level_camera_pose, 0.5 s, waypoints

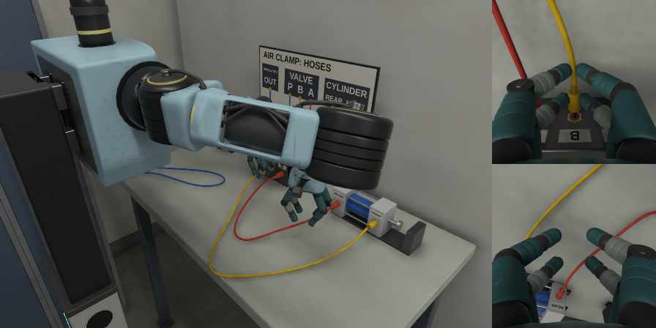R 127 514 670, 0 100 0, -90 0 43, 25, tips 18 -20 131, 19 21 131, -19 21 131, -19 -21 131. L 33 593 1015, -2 100 -1, -62 0 79, 2, tips 19 8 132, 19 -10 132, -19 -12 131, -19 13 130. Base. Camera 645, -1 48 87, 100 3 0
R532628417500600500410500543025t500500500i500500500m500500500r500500500 L508648504498600499438500579002t500500500i500500500m500500500r500500500 B500500500

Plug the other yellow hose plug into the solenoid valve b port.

Rt500499500r500500501 L512648507498600499438500579000t500469479i500542466m500539471r500461473
